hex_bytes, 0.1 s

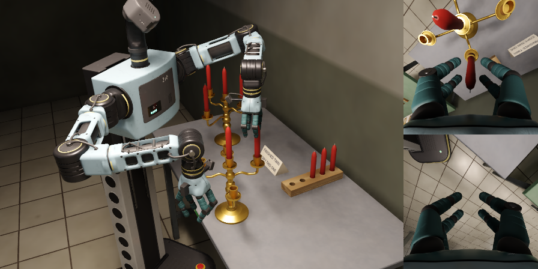R -67 767 907, 0 100 0, 83 1 -56, 28, tips 19 -22 131, 19 22 131, -19 22 131, -19 -22 131. L 125 711 1255, -1 100 -2, 28 2 96, 33, tips 19 25 131, 19 -25 131, -19 -25 131, -19 25 131. Base. Camera 1828, -3 50 87, 100 7 0

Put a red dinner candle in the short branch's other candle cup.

800800800800800800BF98008008008008008008008008008008008007CE8207448017FF7E4B43800800800800800800800800800800800800800800800
